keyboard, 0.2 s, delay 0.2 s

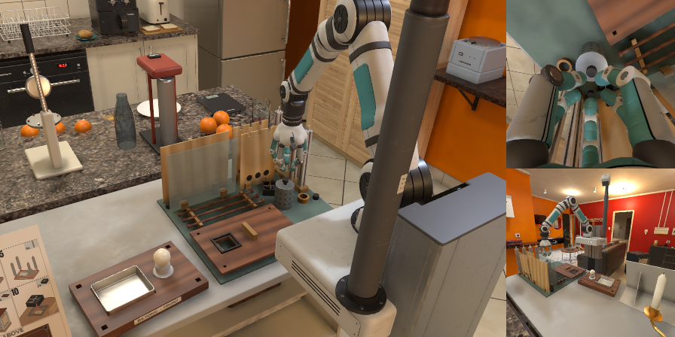R 146 766 1266, 0 100 0, -60 0 80, 29, tips 0 -23 146, 21 -7 146, 13 18 146, -13 18 146, -21 -7 146. Base. Camera 935, 2 53 85, 100 -5 0

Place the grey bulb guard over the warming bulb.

> f5
